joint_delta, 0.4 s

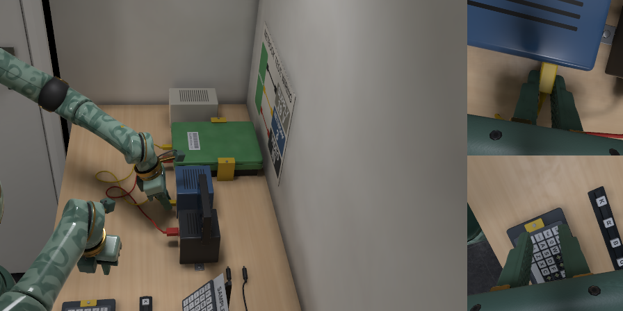R joints 52 58 -72 125 91 -87 15, 353 -194 148, 6 25 -97, 96 -28 -1, 29. L joints 48 14 -64 73 55 -85 71, 542 78 46, 34 -4 -94, -10 -99 0, 14. Torso joints 415. Base. Camera 398 -927 1064, 23 74 -64, 97 -23 8

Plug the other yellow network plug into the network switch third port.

R500500500499500500500500 L499501500501504495501516 B500500500
